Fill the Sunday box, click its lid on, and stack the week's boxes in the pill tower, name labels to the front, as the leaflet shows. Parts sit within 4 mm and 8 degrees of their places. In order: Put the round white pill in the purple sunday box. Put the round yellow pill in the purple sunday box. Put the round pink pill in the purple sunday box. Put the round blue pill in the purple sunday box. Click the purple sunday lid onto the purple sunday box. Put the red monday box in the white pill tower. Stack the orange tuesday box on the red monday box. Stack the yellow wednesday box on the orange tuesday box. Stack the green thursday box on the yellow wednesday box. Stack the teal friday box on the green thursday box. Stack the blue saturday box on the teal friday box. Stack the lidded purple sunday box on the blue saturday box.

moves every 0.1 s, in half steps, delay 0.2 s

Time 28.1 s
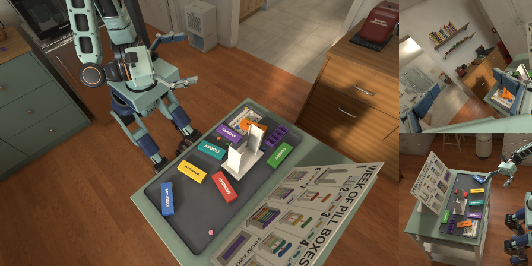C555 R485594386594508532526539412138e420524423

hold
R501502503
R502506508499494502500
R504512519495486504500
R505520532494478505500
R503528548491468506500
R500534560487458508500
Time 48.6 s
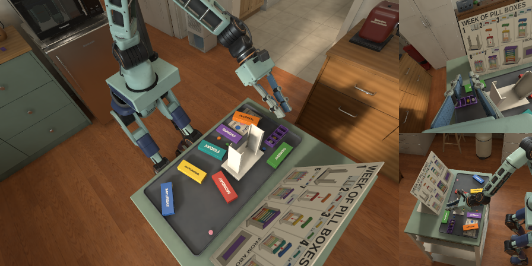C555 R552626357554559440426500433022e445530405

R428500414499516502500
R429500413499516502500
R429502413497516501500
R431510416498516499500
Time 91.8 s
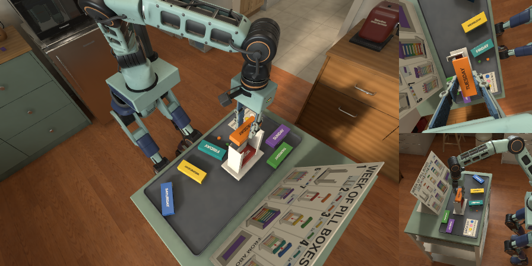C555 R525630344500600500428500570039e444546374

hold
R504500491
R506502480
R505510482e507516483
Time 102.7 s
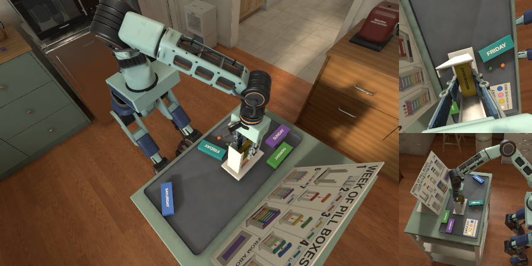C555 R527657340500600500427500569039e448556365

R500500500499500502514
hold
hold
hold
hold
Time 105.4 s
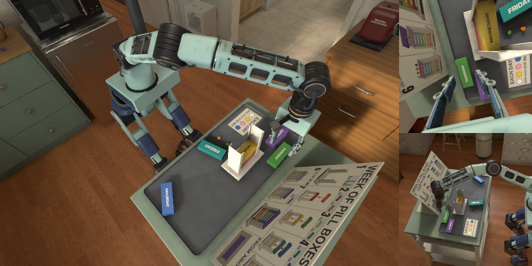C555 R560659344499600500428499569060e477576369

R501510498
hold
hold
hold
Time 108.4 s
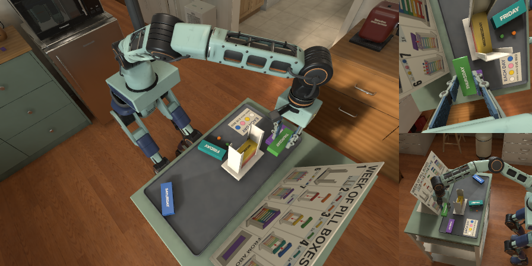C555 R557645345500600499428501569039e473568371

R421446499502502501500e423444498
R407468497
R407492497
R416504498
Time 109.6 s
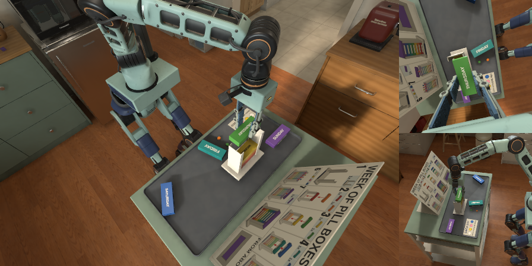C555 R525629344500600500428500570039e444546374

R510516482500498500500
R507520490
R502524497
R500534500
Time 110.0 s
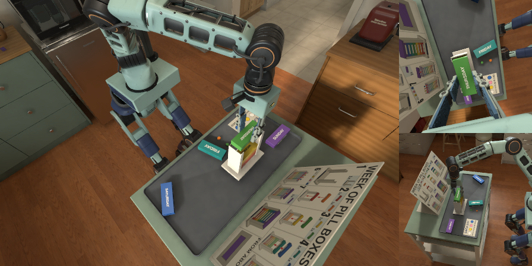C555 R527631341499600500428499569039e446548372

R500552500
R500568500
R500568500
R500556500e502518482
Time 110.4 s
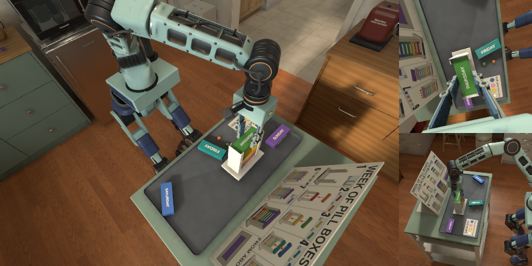C555 R527640341500600500428500569039e446550370

R500540500
R501522498
R500508500
hold
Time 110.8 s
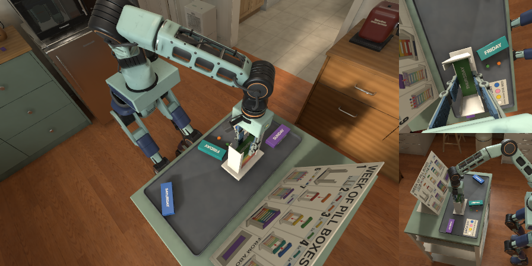C555 R527651341500600500428500569039e447554367

hold
R500500500
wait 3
R500502500500500500514
hold
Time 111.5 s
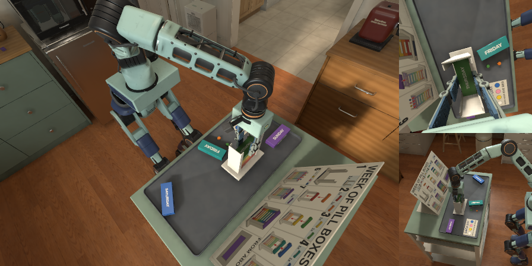C555 R527652341500600500428500569039e448554367

hold
hold
R500494500
R500482500
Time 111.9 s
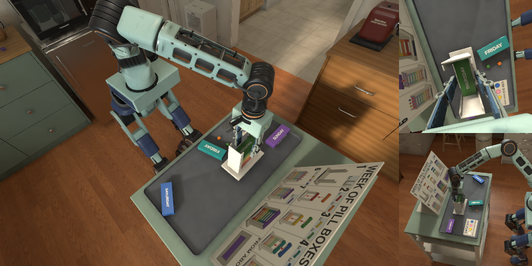C555 R527652341500600500428500569053e448554367

R496462502500506500500
R485436507500520500500
R473418511500536500507
R460416516500552500500
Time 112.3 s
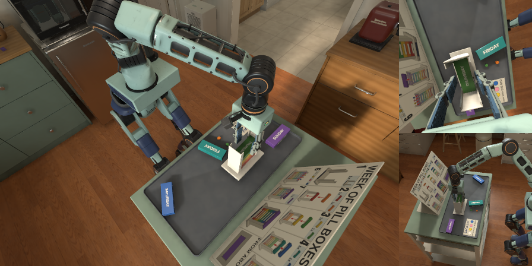C555 R526646341500600500430500571053e447553368

R452432518500562500500
R448454520500566500500
R448478520502568501500
R448502520502568501500e472470541
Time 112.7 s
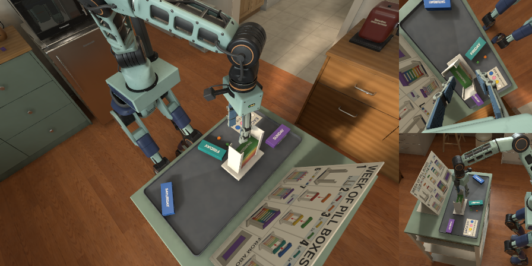C555 R517630344500600499464501593060e440541379

R449528518502566501500
R452560518500562500500
R461584514500554500500
R468598512500544500500
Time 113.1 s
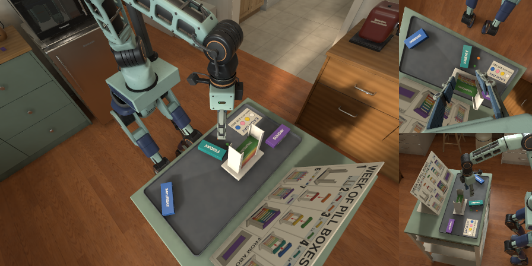C555 R506633348500600500513500599060e434534389

R474602509500534500500
R481596506500526500500
R484584506500520500500
R491560503500512500500
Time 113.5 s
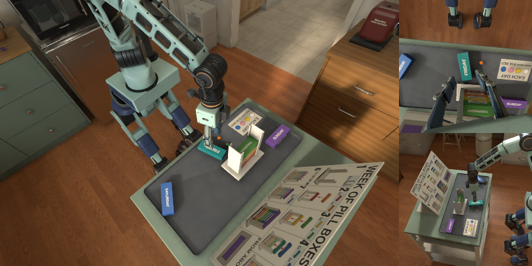C555 R499654351500600500543500590060e435535388

R496534502
R500512500
hold
hold
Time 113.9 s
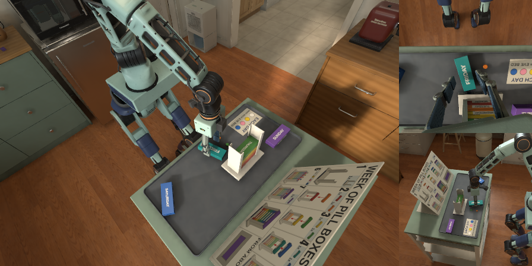C555 R498665352500600500550500587060e438538383

R499512502
R499524504
R501530503
R500526500
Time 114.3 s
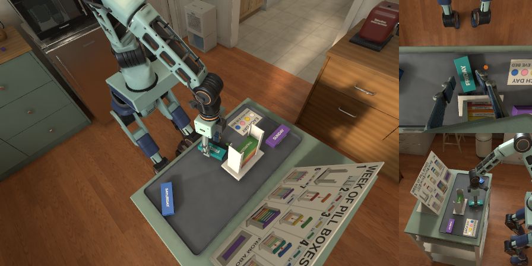C555 R497667352500600500550500587060e439538383

R500516500
hold
hold
R500500500500502500468
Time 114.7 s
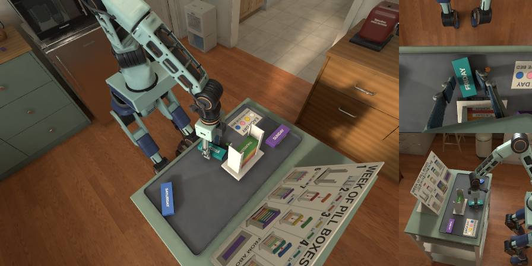C555 R498672352500600500550500587060e441540380

hold
R500500500500500500500
hold
hold
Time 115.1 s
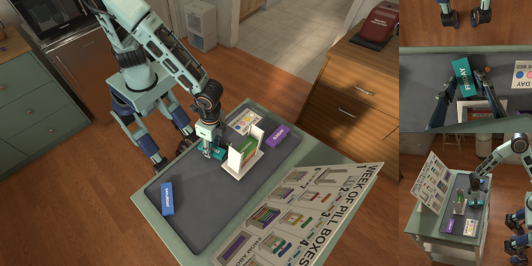C555 R498672352500600500550500586040e441540380

hold
hold
hold
R500486500e490496500
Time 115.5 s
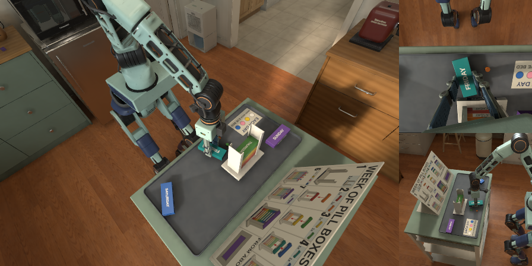C555 R498672352500600500550500586039e441540380

R501470498500498500500
R509446497500486500500
R521428495500472500500
R532414493500458500500
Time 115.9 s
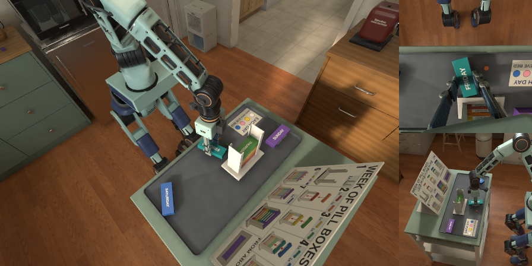C555 R498667352500600500549500587039e439539381

R540408488502446501500
R542406488502440501500
R545406487500438500500
R545408487500438500500e502510487
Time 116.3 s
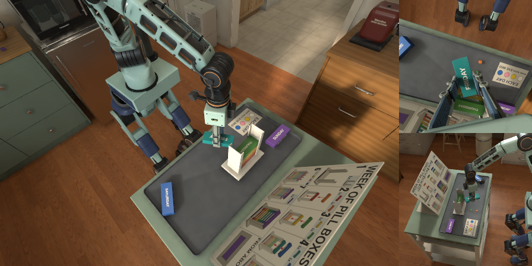C555 R505648350500600500516500599039e436536385

R546412486500436500500
R547430484502434501500
R546452486500434500500
R543488486500440500500
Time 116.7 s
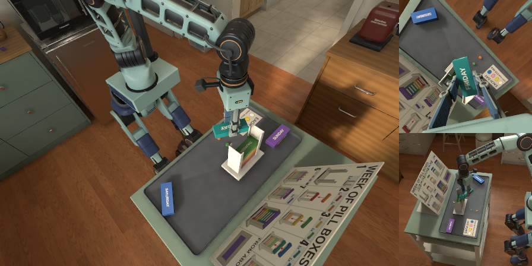C555 R515628347500600500469500595039e436538383

R538516487500448500500
R528528490500464500500
R518526495498478499500
R507514500498490499500
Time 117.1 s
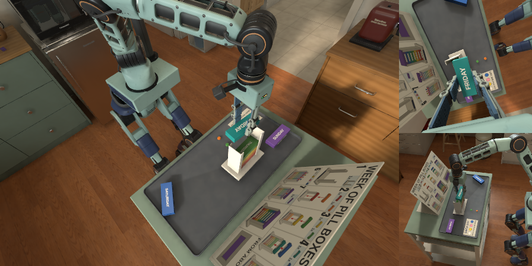C555 R524627344500600501433499574039e442544376

R502504501
hold
hold
R503504488
R509508477500498500500
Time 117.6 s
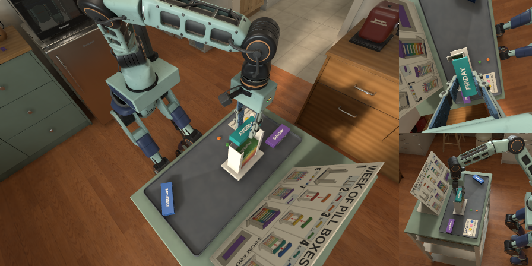C555 R525630344500600500428500570039e444546374

R508516481
R504522491
R501532498
R500544500e501514484
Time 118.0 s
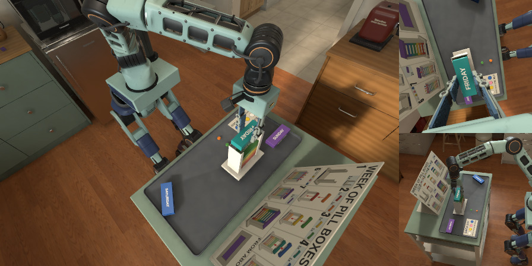C555 R527632341500600500428500569039e445549371

R501556498
R501560498
R500546500
R500526500
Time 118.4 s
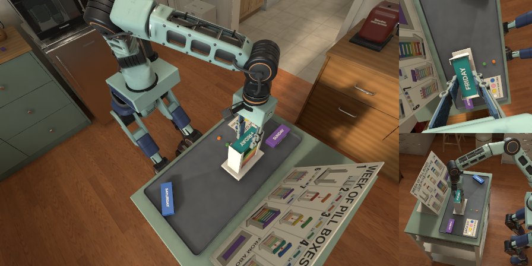C555 R527642340500600500428500569039e446552368

hold
hold
R500502500
hold
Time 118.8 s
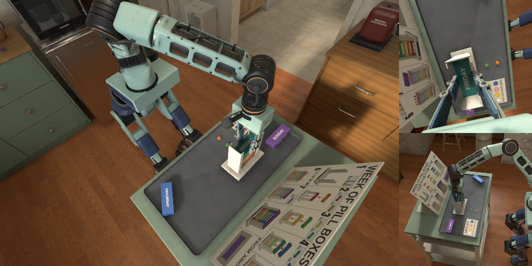C555 R527647340500600500428500569039e446553367

R500502500500500500514
hold
hold
hold
R500498500
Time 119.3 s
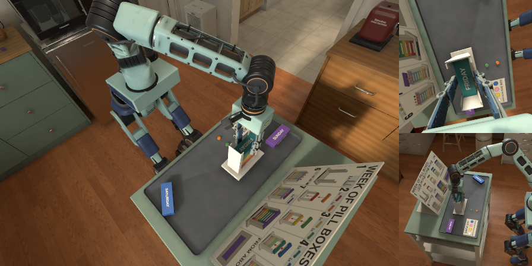C555 R527647340500600500428500569053e446553367

R500488500
R498472499500502500500
R489452495500510500500
R476434489500522500500
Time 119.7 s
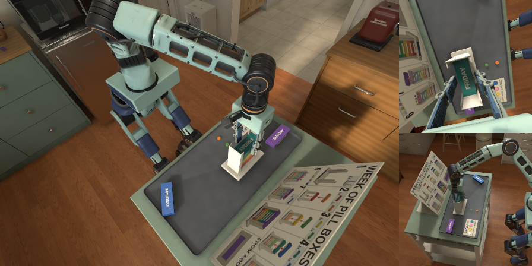C555 R527646340500600500428500569053e446553368

R461422483500534500500
R451418476500544500500
R440424471502554501500
R434436469502560501500
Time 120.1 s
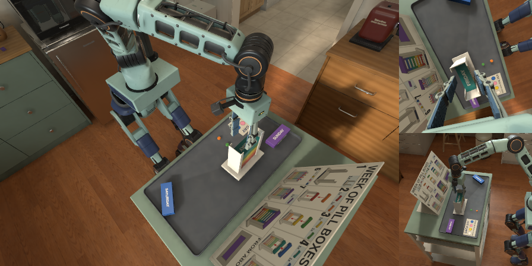C555 R521631337500600499442501582053e442547372

R431464467500562500500e464478521
R432494465500562500500e467484513
R428526463502564501500
R430546464502564501500
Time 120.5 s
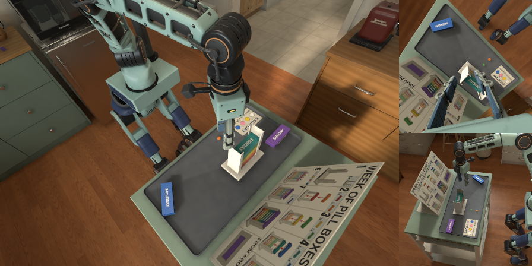C555 R506620331501600500484501599053e434540379

R429560466499566502500
R429564466499564502500
R429564466500564500500
R430564464500564500500
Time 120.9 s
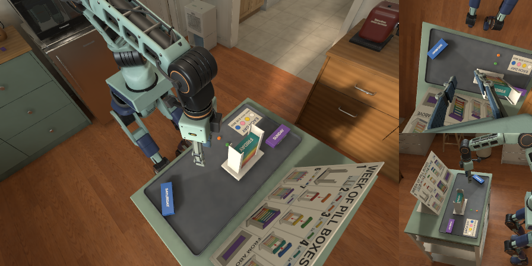C555 R491631323500600500533500594053e429538381

R428566463500564500500
R427566465500564500500
R427566465499566502500e483514479
R429566466497564501500e484516477
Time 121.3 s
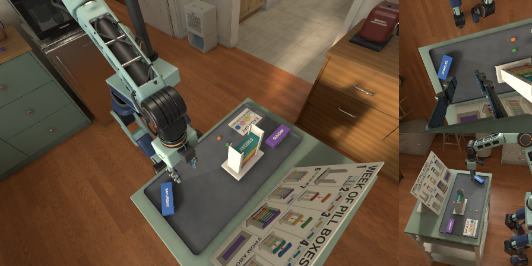C555 R476645315500600501573499568053e426539379

R437564469498558499500
R445560474500550500500
R466546482499530502500
R482532490499514502500
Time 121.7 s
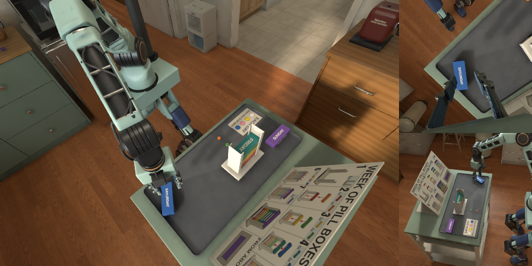C555 R461659308501600500596499529053e423543373

R494516498
R499504502500502500500
hold
hold
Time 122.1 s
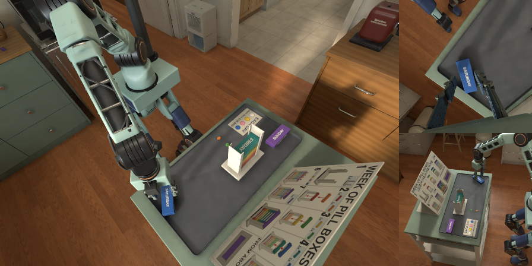C555 R457665306500600500598500518053e423546370

R505506493
R507512490
R506520492
R502526494
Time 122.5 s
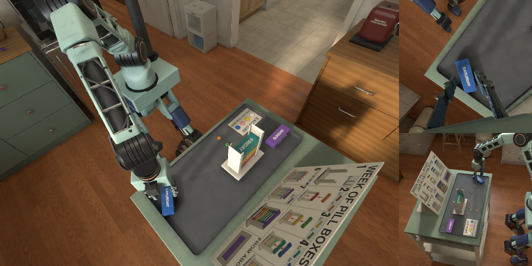C555 R458666306500600501598500518053e423546370

R501526496
R500520500
R500510500
R500504500
